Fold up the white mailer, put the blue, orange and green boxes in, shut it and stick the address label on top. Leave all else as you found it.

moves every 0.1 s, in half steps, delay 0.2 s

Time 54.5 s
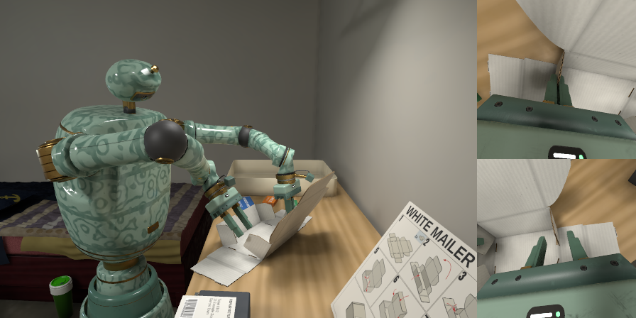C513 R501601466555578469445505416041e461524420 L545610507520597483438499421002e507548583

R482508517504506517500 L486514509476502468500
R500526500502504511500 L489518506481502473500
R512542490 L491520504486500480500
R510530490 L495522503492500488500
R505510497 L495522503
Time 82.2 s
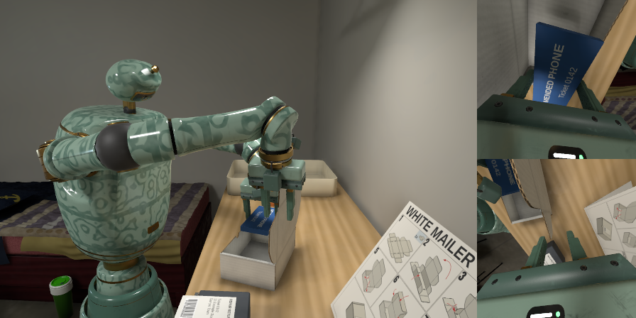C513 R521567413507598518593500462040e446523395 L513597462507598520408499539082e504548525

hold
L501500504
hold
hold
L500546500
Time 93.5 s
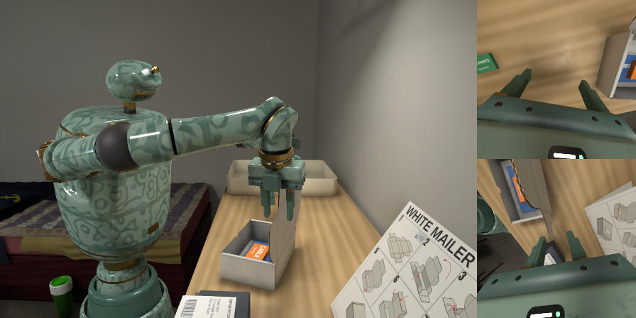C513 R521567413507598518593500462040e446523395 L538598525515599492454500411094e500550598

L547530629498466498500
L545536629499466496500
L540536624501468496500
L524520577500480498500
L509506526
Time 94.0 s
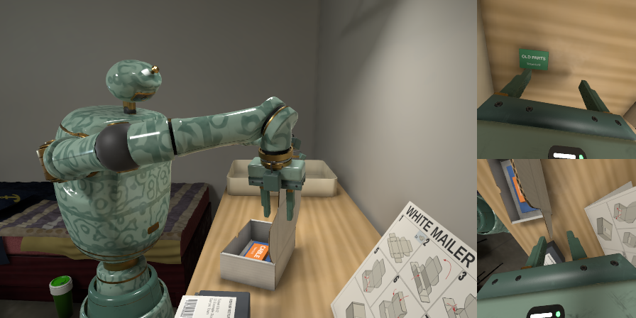C513 R521567413507598518593500462040e446523395 L552606560520598497486500401094e488550613

hold
hold
hold
hold
hold
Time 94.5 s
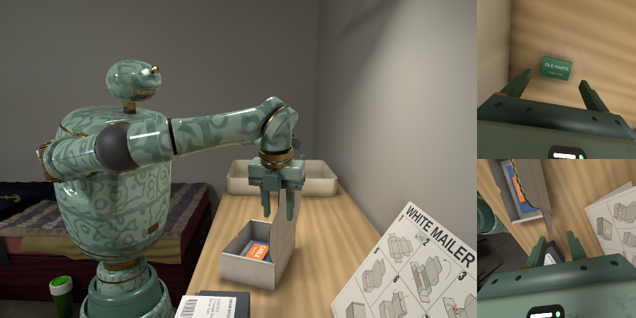C513 R521567413507598518593500462040e446523395 L554608567520598498492500400094e487550614

L498496498
hold
hold
hold
L502522500
L504544501500500500497
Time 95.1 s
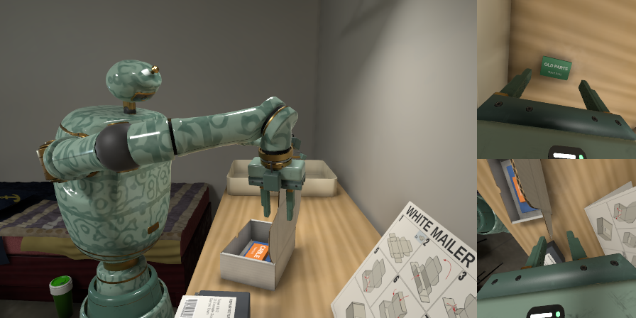C513 R521567413507598518593500462040e446523395 L554608567520598498492500400094e487550613

L506550501
L508546500500500498497
L506534499
L504524501500500500497
L502512500
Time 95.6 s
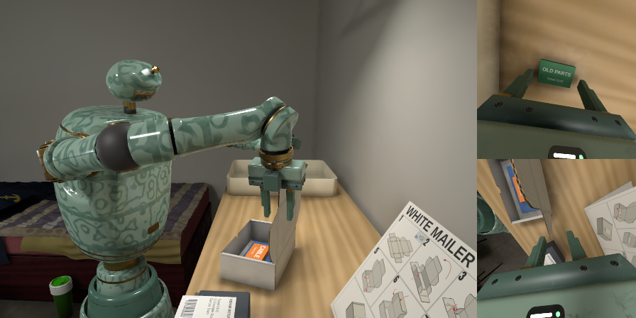C513 R521567413507598518593500462040e446523395 L556619566521598498492500400088e488554611

L500502500500500500497
hold
L500498500500500498497
hold
L498500500500500500497
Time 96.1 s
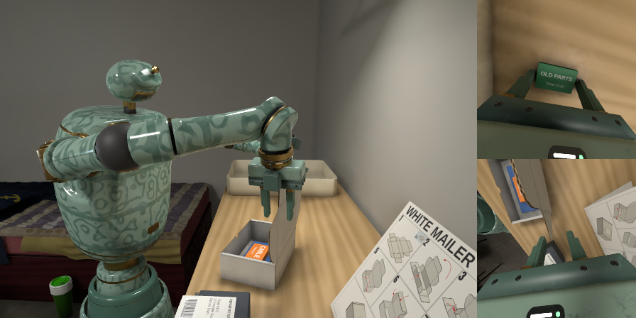C513 R521567413507598518593500462040e446523395 L556621566520598498492500400079e488555611

hold
L498498500500500500497
hold
L500498502500500500497
hold
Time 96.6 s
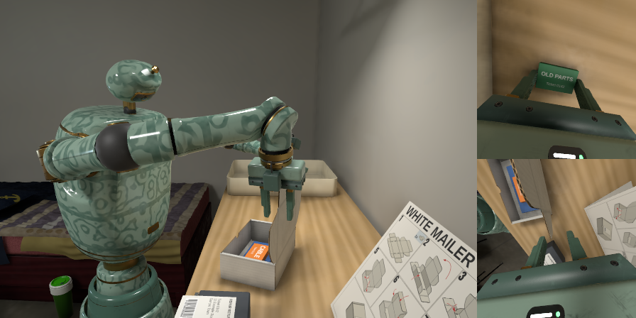C513 R521567413507598518593500462040e446523395 L556621566521598499492500400073e488555611

L500498500500500500497
L498482498
L497456495500504500500
L486428472500508500500
L470408432500516500500
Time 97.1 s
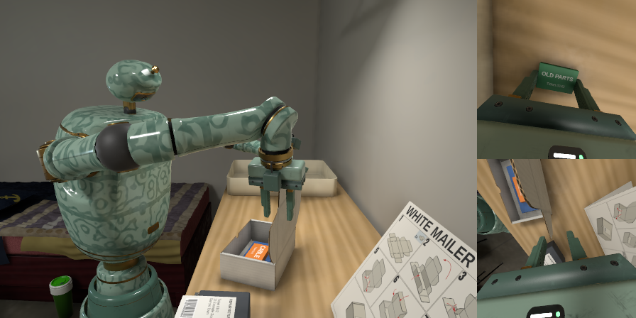C513 R521567413507598518593500462040e446523395 L556617566521598498491500400069e488554611

L456414402500520500500
L449436386500518500500
L446458382500516500500
L445474379500514502500
L443484379500510502500
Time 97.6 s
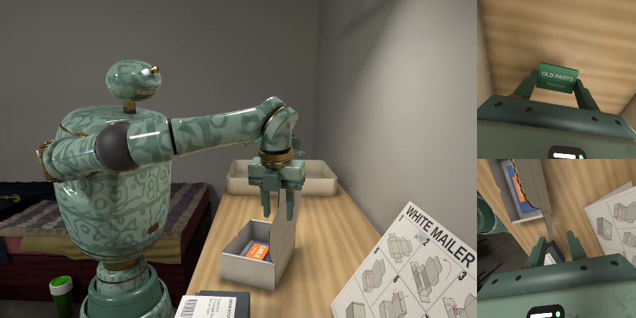C513 R521567413507598518593500462040e446523395 L545598541521598495476501403069e495550605

L442488374500508500500
L444488373500508500500
L443490371498510500500
L444492371498510500500
L446494371500510502500
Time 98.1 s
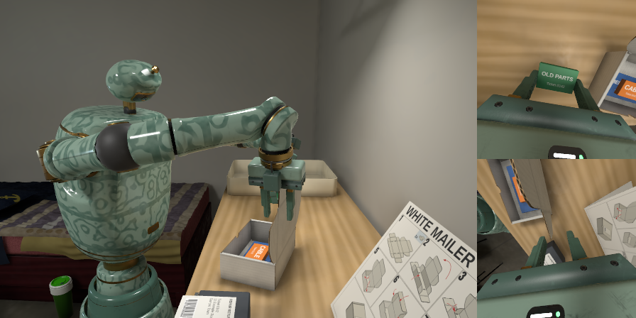C513 R521567413507598518593500462040e446523395 L529595507520598494467501406069e507550581

L451498370500508502500
L455502371498506500500
L459510372
L463516371e481514375
L473516402
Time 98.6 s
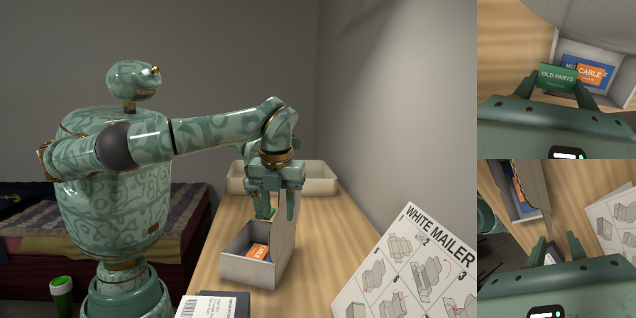C513 R521567413507598518593500462040e446523395 L516596471519598493462501408069e511548547

L488508454
hold
L502500502
hold
L500522500
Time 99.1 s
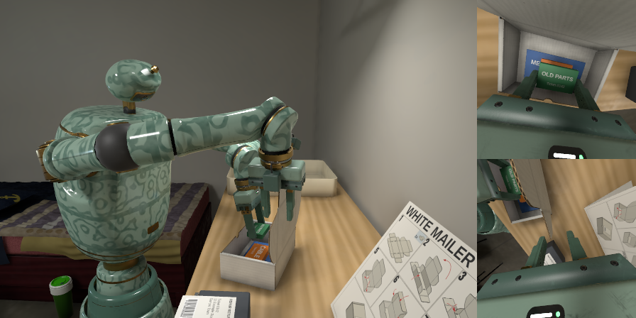C513 R521567413507598518593500462040e446523395 L512598459519598493462501408069e507550534

L500562502
L502576502
L500560500
L498532500500500500516
hold
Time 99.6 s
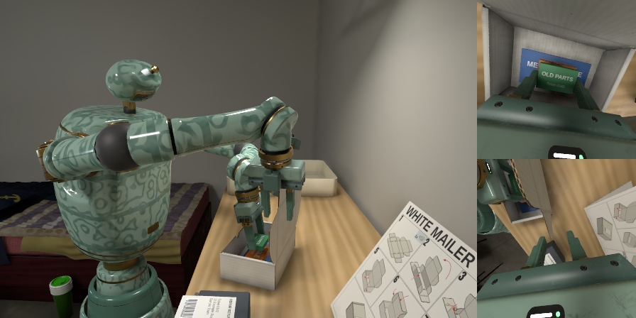C513 R521567413507598518593500462040e446523395 L513611458519598492461500408069e506558535

hold
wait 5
L500498502
hold
L500500502
hold
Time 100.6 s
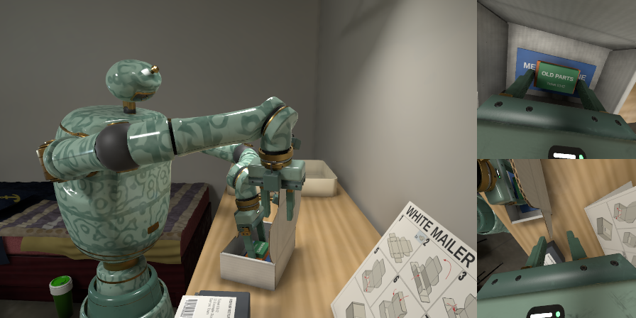C513 R521567413507598518593500462040e446523395 L513613458519598492461500408085e506559535

hold
L500448500
L499404512500506500483
L504408573500532498500
L509432635502560498481e526484643
L520440650504574499500e511496654
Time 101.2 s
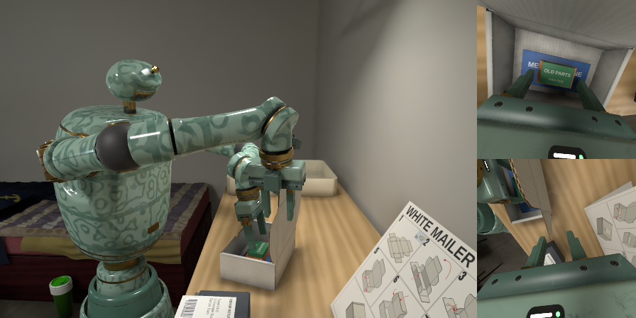C513 R521567413507598518593500462040e446523395 L513598465519598490452501412068e509551542

L534438626507578497489e496494628
L549432586506582499500e491490586
L562426555504584501500e494486544
L576416527499588504500e503478503
L585412502499588506500e509474461
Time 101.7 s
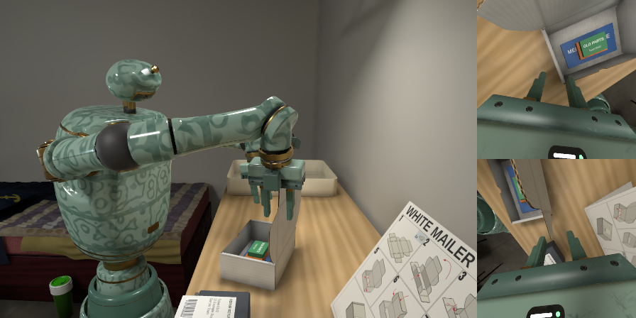C513 R521567413507598518593500462040e446523395 L522582492511598483408504460041e510549571

L589436477501586504500
L585470457504578501500
L557492465504552499500
L520498486
L502498500501502496500
